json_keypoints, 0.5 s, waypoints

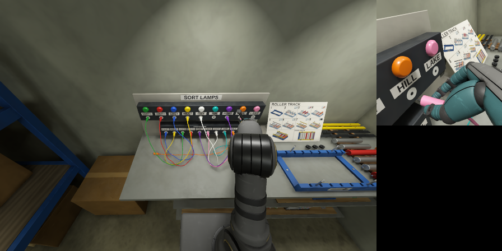R 614 -171 259, 79 18 -59, 22 -97 0, 4, tips 14 28 105, 13 50 105, 6 38 53. Base. Head 0 42. Camera 24 159 740, 75 0 -66, 0 -100 0
{"arm": {"points": [519.2, -192.6, 329.4, 611.0, -159.2, 258.6, 616.4, -182.5, 258.6], "thumb": [13.7, 27.7, 105.0], "index": [13.0, 50.4, 105.4], "middle": [5.7, 38.0, 52.5]}, "base": [0.0, 0.0, 0.000], "head": [0.001, 0.725]}

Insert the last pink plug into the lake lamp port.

{"arm": {"points": [537.3, -276.3, 303.1, 633.9, -264.2, 232.3, 634.3, -284.2, 232.2], "thumb": [14.7, 40.7, 100.0], "index": [15.0, 39.3, 101.4], "middle": [5.6, 37.5, 53.2]}, "base": [0.0, -0.3, 0.000]}
